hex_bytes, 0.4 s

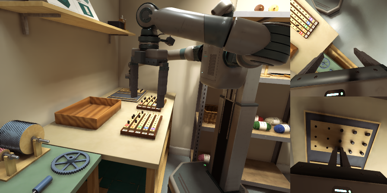R -124 412 1778, 0 100 1, 97 0 -22, 11. L 11 163 574, 0 100 0, 64 0 -77, 128. Base. Camera 1229, 1 26 97, 100 -5 0

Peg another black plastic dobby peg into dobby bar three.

767835573800800800F1F800800800800800800000800800800
